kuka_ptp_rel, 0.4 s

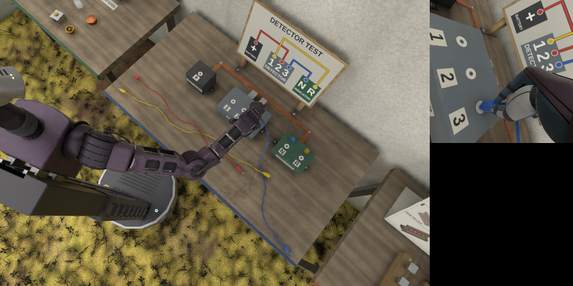R joints 19 50 9 66 53 -59 -42, 492 -547 125, 5 -27 -96, 98 18 0, 0, tips 12 32 104, 14 46 105, 5 38 54, -8 35 48, -18 35 43. Torso joints 769. Base. Camera 24 -537 1204, 25 10 -96, 38 -92 1

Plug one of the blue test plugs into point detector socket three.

PTP_REL {A1 0.57, A2 -0.76, A3 -0.45, A4 -2.14, A5 0.12, A6 1.36, A7 -1.50}
SET_thumb({thumb_x 0.2, thumb_y 1.5, thumb_z -0.2})
SET_index({index_x -0.1, index_y -1.1, index_z -1.0})
SET_middle({middle_x 0.0, middle_y -0.1, middle_z -1.6})
